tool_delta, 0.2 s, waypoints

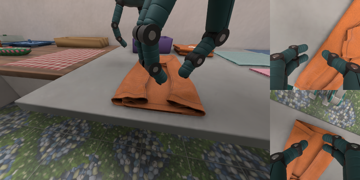R 55 48 126, -5 100 0, -97 -5 -25, 29, tips 0 -23 145, 12 23 147, -12 23 146. L -15 36 334, -5 100 0, 96 4 26, 28, tips 0 23 145, 12 -22 146, -12 -21 146. Base. Head 11 34. Camera 118, 0 56 83, 100 0 0

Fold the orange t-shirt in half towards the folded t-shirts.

R504488499502501482501t500499500i500500500m500500500 L476492499498499483502t500501500i500499500m500499500 B500500500 E499500
